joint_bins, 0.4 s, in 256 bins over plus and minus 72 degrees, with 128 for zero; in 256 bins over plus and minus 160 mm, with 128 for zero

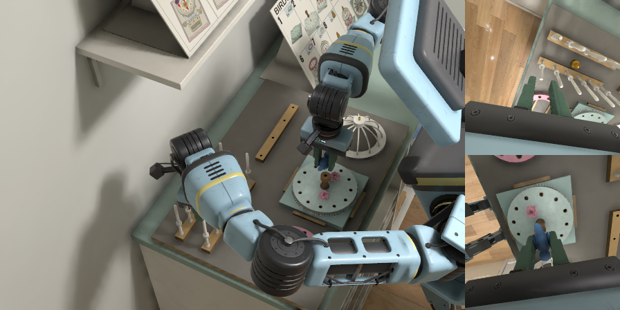R joints 130 7 -92 101 100 -87 3, 411 43 936, 0 0 -100, 100 1 0, 24. L joints 142 44 -109 80 106 -90 43, 587 319 978, -1 1 -100, 17 -99 -1, 24. Torso joints 365. Base. Camera 41 997 2196, 35 -53 -77, -87 -49 -6

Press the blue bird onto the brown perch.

127 127 127 129 127 129 130 0 128 128 128 128 128 128 128 56 128 128 128 128
